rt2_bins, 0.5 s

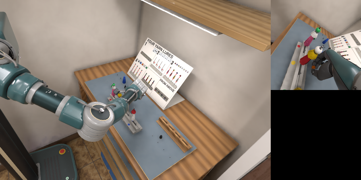R 571 -88 40, 1 0 -100, 22 98 0, 7, tips 15 34 124, 23 58 125, 7 53 125, -10 40 63, -21 40 57. Camera 239 -706 750, 39 65 -66, 89 -44 10

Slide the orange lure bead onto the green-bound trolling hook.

0 124 122 186 128 129 111 255 128 127 128 128 127 127 128 128 128 128 129 127 128 128 128
